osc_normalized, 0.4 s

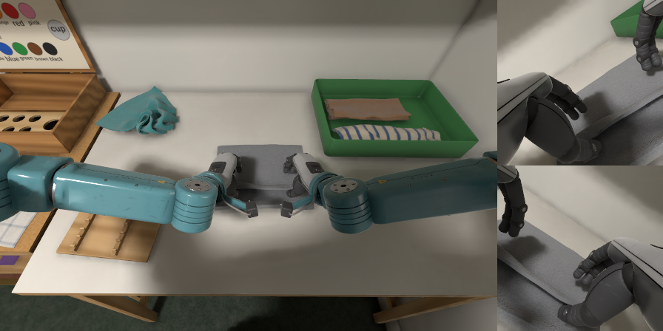R 504 -102 32, 27 21 -94, 96 0 27, 44, tips 15 17 125, 21 76 126, 4 76 126. L 505 31 32, 27 -21 -94, -96 0 -27, 44, tips 15 -18 124, 21 -76 125, 4 -76 125. Base. Head 0 52. Camera 166 0 520, 62 0 -78, 0 -100 0

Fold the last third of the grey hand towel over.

[0.107, 0.002, -0.003, 0.000, 0.000, 0.000, 0.08, 0.000, 0.000, 0.000, 0.000, 0.000, 0.000, 0.000, 0.000, 0.000, 0.107, 0.002, -0.001, 0.000, 0.000, 0.000, 0.09, 0.000, 0.000, 0.000, 0.000, 0.000, 0.000, 0.000, 0.000, 0.000, 0.000, 0.000, 0.000, 0.000, 0.000]
